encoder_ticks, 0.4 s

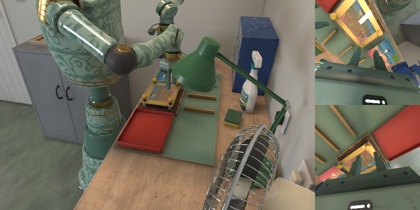R joints 68 26 -82 102 105 -111 133, 401 -78 1037, -2 1 -100, -37 -93 0, 36. L joints 86 29 -95 119 113 -103 -17, 343 79 1097, 0 0 -100, -64 77 0, 36. Torso joints 486. Base. Camera 584 -968 1534, -22 80 -56, 97 26 -1
2819,2339,1110,3209,3243,786,3557,36,3025,2376,962,3403,3336,880,1853,36,486,0,0,2048

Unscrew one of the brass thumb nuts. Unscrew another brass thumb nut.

2814,2340,1088,3198,3215,822,3749,36,2900,2397,1010,3446,3266,816,1290,36,485,0,0,2048
